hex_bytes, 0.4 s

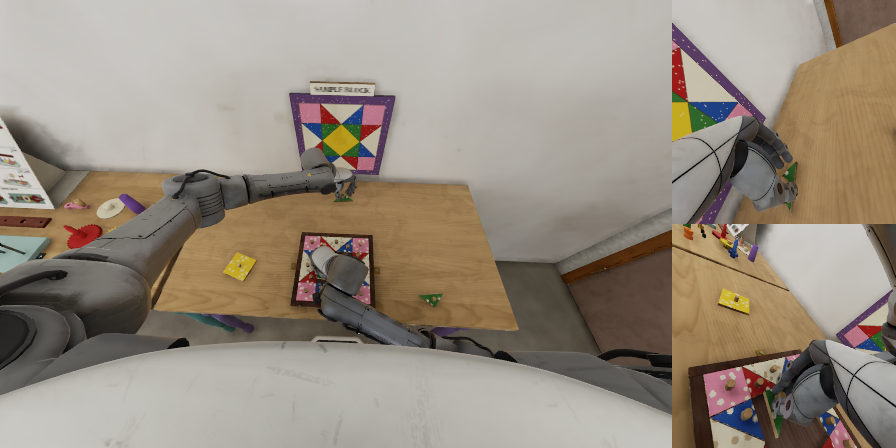R -45 694 262, 1 100 0, -57 0 82, 4, tips 17 39 134, 26 58 136, 6 60 135, -11 46 62. L 33 685 579, 1 100 -2, -80 0 -60, 27, tips 15 -29 134, 26 -72 135, 7 -72 135, -11 -44 71. Base. Head 2 57. Camera 1557, 0 84 54, 100 0 0

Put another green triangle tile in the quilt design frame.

8117FE8CF8108137CAFFF7F38008018008008008008008008008008006A47298508067ED5D4BC1800800800800800800800800800800800800800800800800800
